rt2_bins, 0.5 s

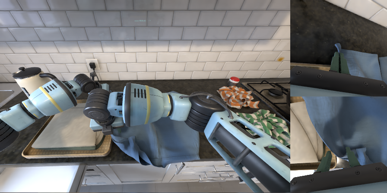R 390 141 982, 16 3 -99, 18 -98 -1, 43. L 668 235 964, 57 -21 -79, -7 -97 21, 3. Base. Head 0 42. Camera 142 0 1412, 74 0 -67, 0 -100 0

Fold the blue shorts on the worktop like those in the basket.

0 142 108 168 128 128 128 136 128 128 128 128 128 128 255 128 128 128 128 128
